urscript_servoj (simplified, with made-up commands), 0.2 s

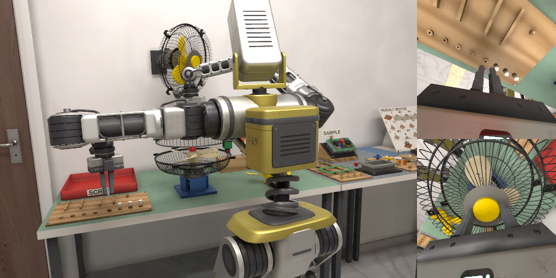R joints 132 -8 -117 72 -40 79 -75, 409 89 273, 0 0 -100, 65 76 0, 54. L joints 90 92 -98 113 87 -83 -148, 329 436 84, -1 0 -100, 18 -98 0, 12. Torso joints 379. Base. Camera -714 473 407, 92 -37 -16, -38 -92 -4
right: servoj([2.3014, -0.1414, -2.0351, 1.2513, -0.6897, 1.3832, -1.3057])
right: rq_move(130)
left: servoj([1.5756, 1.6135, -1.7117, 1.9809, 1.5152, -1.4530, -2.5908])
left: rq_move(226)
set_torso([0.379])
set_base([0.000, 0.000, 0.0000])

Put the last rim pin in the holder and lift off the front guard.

right: servoj([2.3025, -0.1411, -2.0348, 1.2520, -0.6895, 1.3836, -1.3053])
right: rq_move(153)
left: servoj([1.5257, 1.6073, -1.7458, 1.9696, 1.4847, -1.3741, -2.5994])
left: rq_move(254)
set_base([0.000, 0.000, 0.0001])
